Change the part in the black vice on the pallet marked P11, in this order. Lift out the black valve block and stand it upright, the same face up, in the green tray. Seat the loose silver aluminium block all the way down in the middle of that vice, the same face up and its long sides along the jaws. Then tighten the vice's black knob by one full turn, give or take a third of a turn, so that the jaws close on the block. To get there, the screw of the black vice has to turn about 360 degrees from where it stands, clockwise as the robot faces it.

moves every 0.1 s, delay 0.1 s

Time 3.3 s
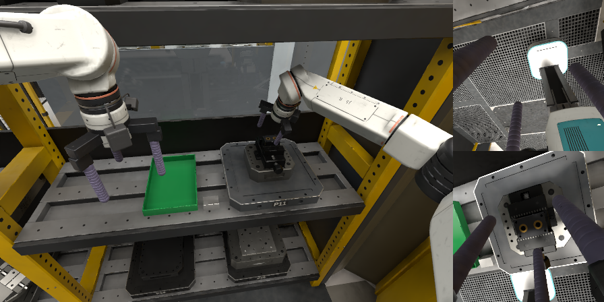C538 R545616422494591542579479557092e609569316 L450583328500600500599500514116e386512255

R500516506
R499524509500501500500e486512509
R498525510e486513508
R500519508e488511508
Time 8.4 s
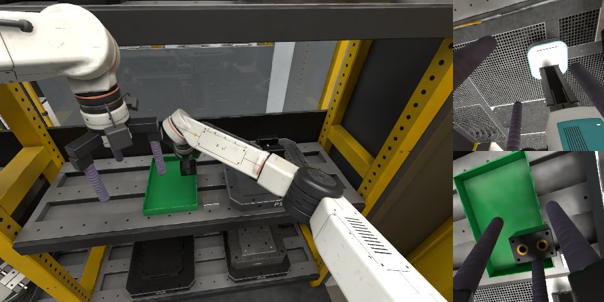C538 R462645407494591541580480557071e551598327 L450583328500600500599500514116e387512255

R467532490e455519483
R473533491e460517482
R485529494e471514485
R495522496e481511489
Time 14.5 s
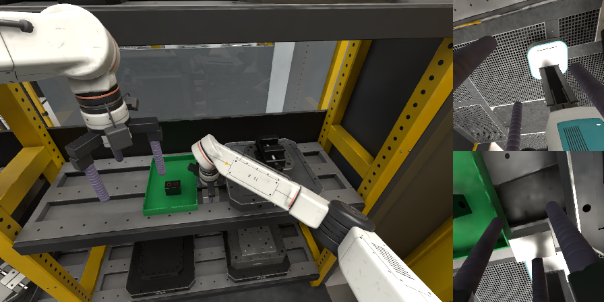C538 R486661386497597526580487559071e573619320 L450583328500600500599500514116e387512255

hold
R502499499 L502501499
R504496501 L507504501
R507492503 L514507504501500500497
R511486506 L525513510505501501500e506502512
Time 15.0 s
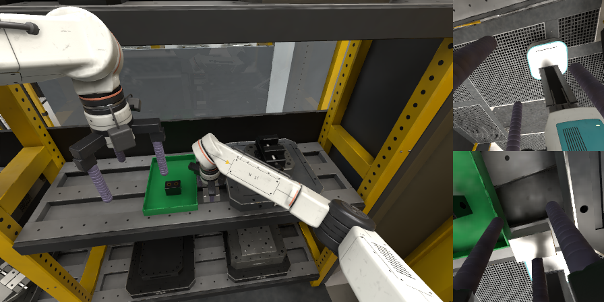C538 R487660386497596526580487559071e573618320 L452584329500600500599500514116e387512256

R515480509 L535520515510502502491e510502517
R519475511 L539522517514502502500e513500515
R522472513 L539521518518503502494e514497512
R523472513 L538520518519503503500e517495512
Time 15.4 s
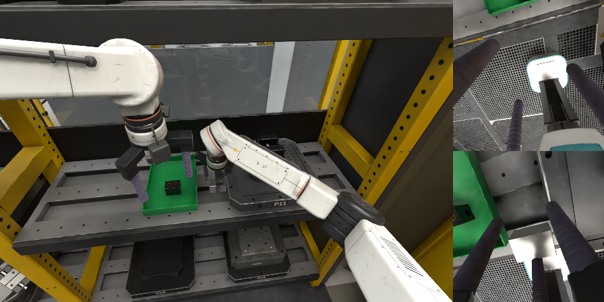C538 R493650391496596526580487559071e576613321 L466592335497599516599501511102e394511263

R523470514 L537520518519503503495e523494512
R525471516 L538521519520503503500e529493512
R526471516499499500500 L539520519520503503494e534492512
R526472517 L539519518519504503500e541492513
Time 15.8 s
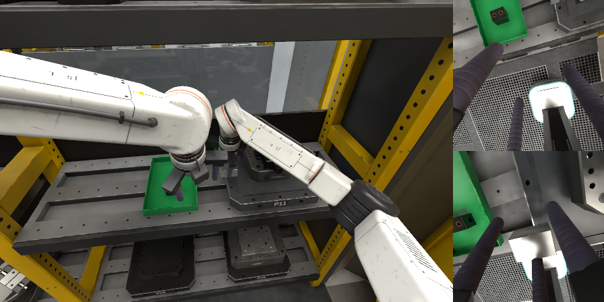C538 R503637398496597526579487559071e581605323 L482602344493590543600504508091e408507270

R526473517 L538518518519503504494e547493512
R526475516 L537518517519503504500e549498513
R528477517 L537518517519503504495e546507518
R529480519 L536518517518503504500e538519527
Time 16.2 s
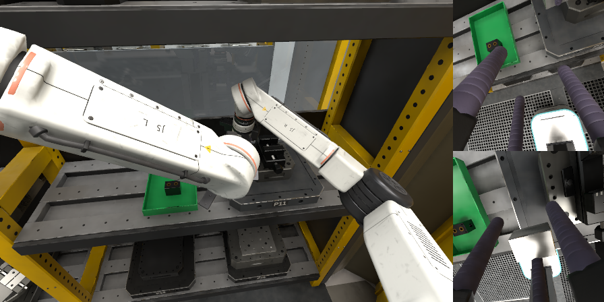C538 R514626406496597525579488560071e585597325 L497610352490574566599509505080e431504276

R529483519 L536518517518503504494e534527531
R531488520 L537517518519502504500e534534532
R533491521501500500500 L539517517519502505494e533543534
R533497521 L539517516519502505500e529550534
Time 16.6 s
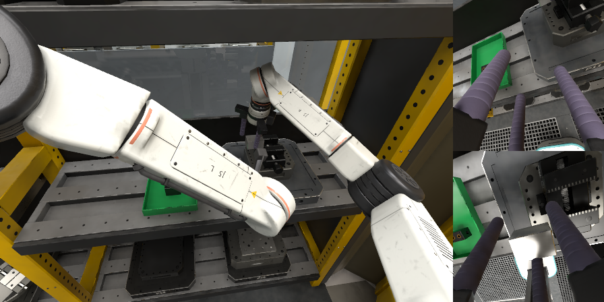C538 R528619415496597525579488560071e588591325 L513617360488554583599514505068e450515289

R531501520 L537516516519502505500e526554531
R521502512 L526512510514502503500e511545524
R508500504 L512505503e492531518
Le481522514
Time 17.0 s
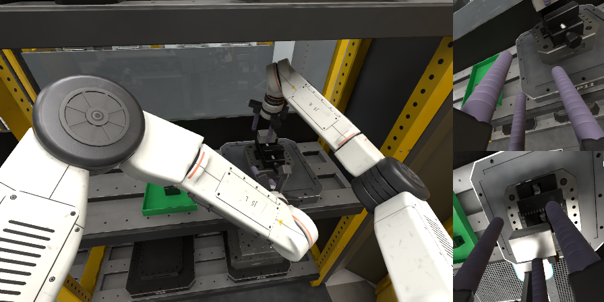C538 R538620422496597525579488560071e588589324 L525623365487535593598519506067e461536301

Le478522513
Le479522512
R503501499 Le481521510
Le482522509
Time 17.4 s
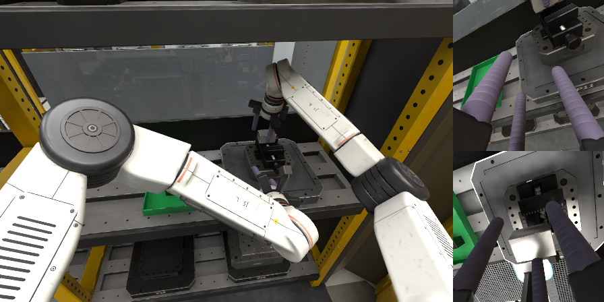C538 R538620422496597526579487560071e589589325 L526623366488534593598518506067e454547307

Le480525509
Le481525508
Le484523506
Le485524505
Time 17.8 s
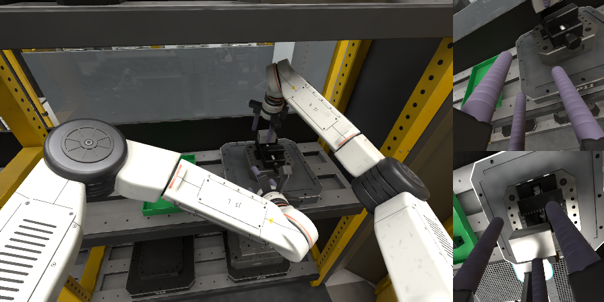C538 R538620422496597526579487560071e589589325 L526623366488534593598518506067e448557311

Le483527505
Le484527504
L501501499e487525502
Le488525501
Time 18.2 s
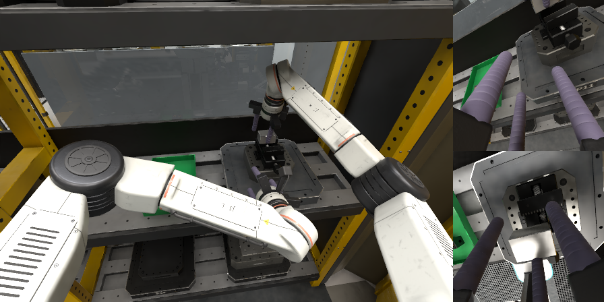C538 R538620422496597526579487560071e589589325 L526623366488534593598518506067e443569313

Le488527501
Le487525500
Le488525499
Le489526498
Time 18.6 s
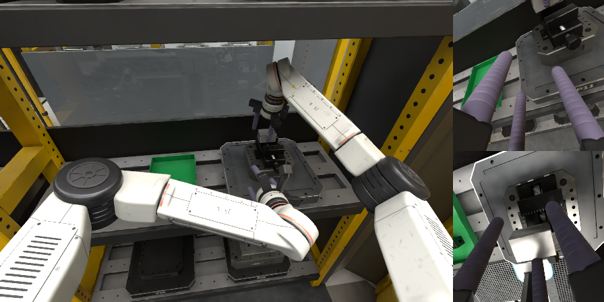C538 R538619422496597526579487560071e589588325 L526622366488534593598518506067e440579313

R506501502 L509504503504500502495e500522498
R514504508 L523512510512500504500e521517498
R518507510 L535517515517501505489e537510498
R515508508 L539520517518501505500e543510495
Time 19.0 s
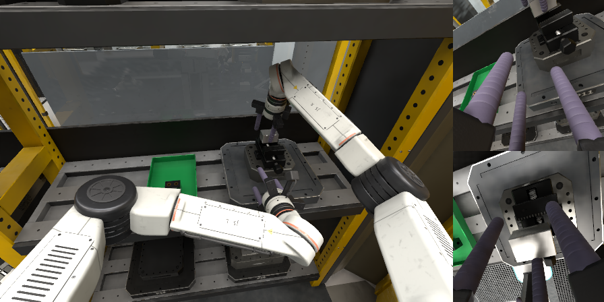C538 R542621425496597525579487560071e589589325 L532626369487523596597521508056e444590312

R507506503 L537521518516501505497
R502502500 L534522519513501504500
L527521518508501502500
L517516514
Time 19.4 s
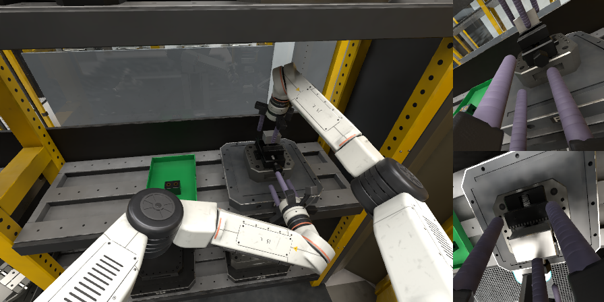C538 R544623427496597526579487560071e588590325 L545635376486503599596525513053e465596308

L508510509
L503505504
hold
hold
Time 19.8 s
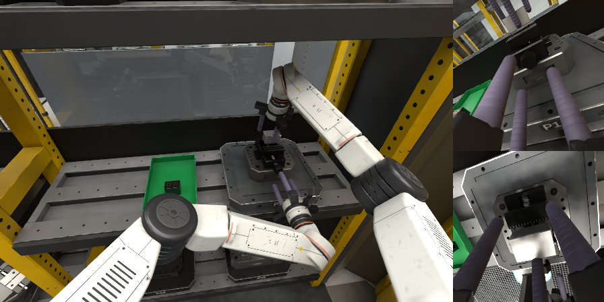C538 R544623427496597526579487560071e588590325 L549639381486500599596525513053e472597306

hold
hold
L502501498
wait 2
L502501499
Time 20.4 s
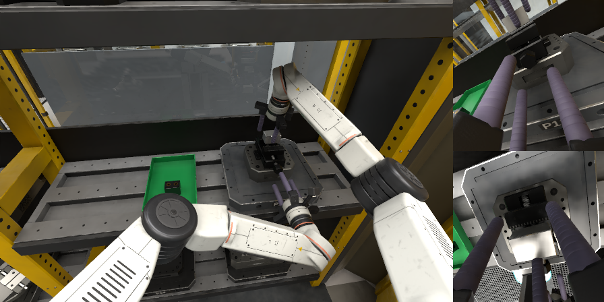C538 R544623427496597526579487560071e588589325 L550639381487500599596525513053e472597306

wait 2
R501501498
R500502498
R501504498
R501505498
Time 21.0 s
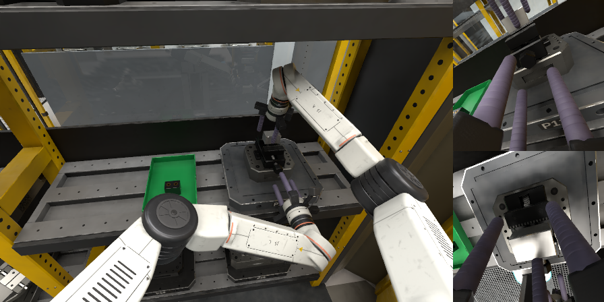C538 R544624426496597526579487560071e588590325 L550639381487500599596525513053e472597306

R501505498
R501505498
R502506498
R502506499
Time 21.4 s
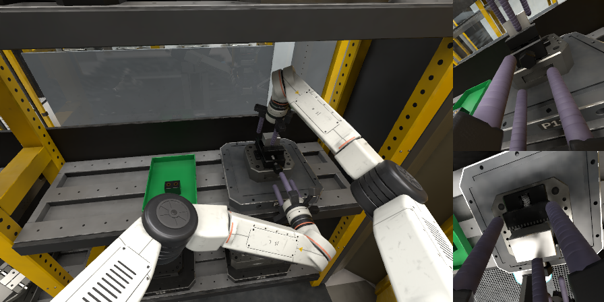C538 R543626426496597526579487560071e589591324 L550639381487500599596525513053e472597306

R501505499
R501505499
R501505499
R501505499
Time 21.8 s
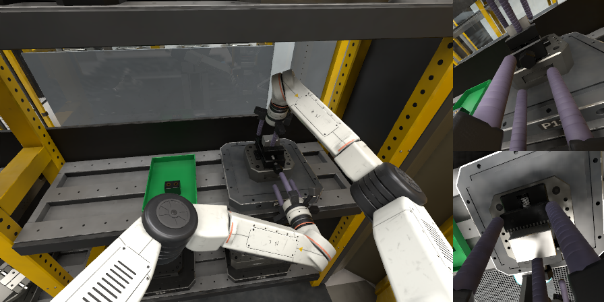C538 R543628426496597526579487560071e589593324 L550639381487500599596525513053e472597306

R501505498499501500500
R501506498
R501505499
R502505499
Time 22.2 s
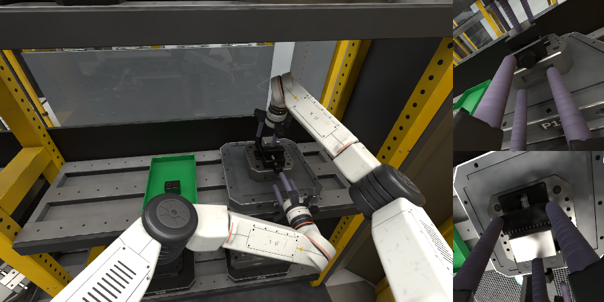C538 R543631426496597525579488560071e588594324 L550639381487500599596525513053e472597306

R502504498 L501501499
hold
hold
R501503499
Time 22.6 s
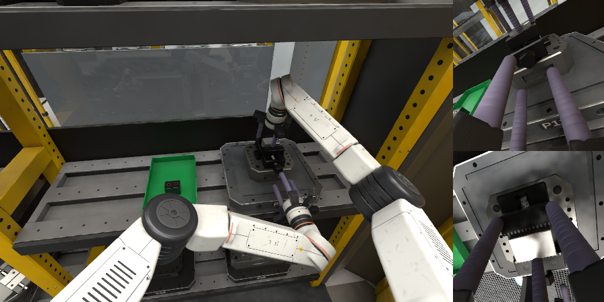C538 R544632426497597526579487560071e589594324 L550639381487500599596525513053e472597306

hold
R501500499500500500500
hold
hold
hold
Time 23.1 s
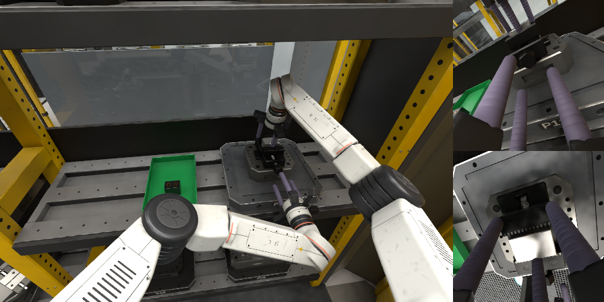C538 R544632426497597525579487560071e589594324 L550639381487500599596525513053e472597306

R502501499500500500517
hold
hold
hold
R501498498 L501501500
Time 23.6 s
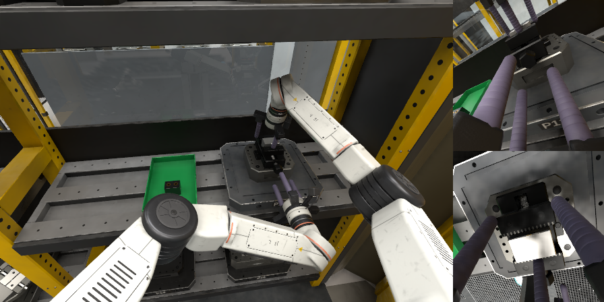C538 R544632426497597525579487560088e589594324 L550639381487500599596525513053e472597306

R501493498 L501500503
R502486496 L501499506
R505475493 L501499508
R513469489500500500509 L501499511500501501497
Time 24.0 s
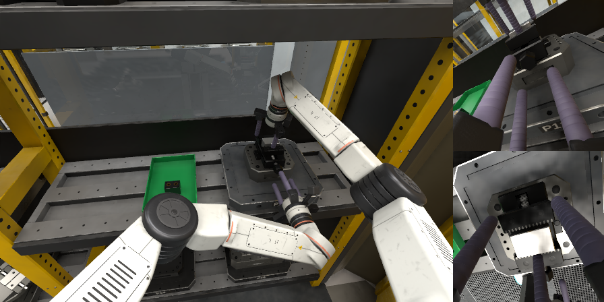C538 R544628426497597525579487560088e589592324 L550639382487500599596525513053e473596306

R528474481 L500498514
R540484475500500501520 L500498515500500501500
R547493473 L501499514
R547497473499500500508 L501501512
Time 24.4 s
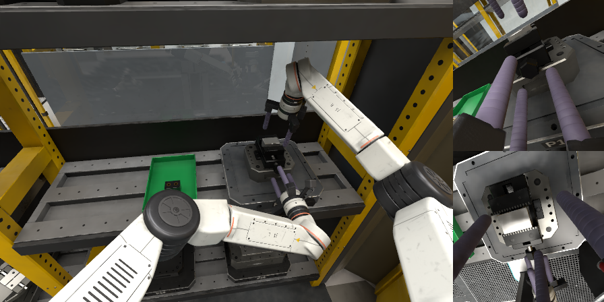C538 R554617418497597526579487559108e602589320 L549638388487500599596526513050e474594306

R544499475499500500500 L499501511
R537499479 L499501509
R527501485 L500501507e494501501
R516501490 L500501505e494503502
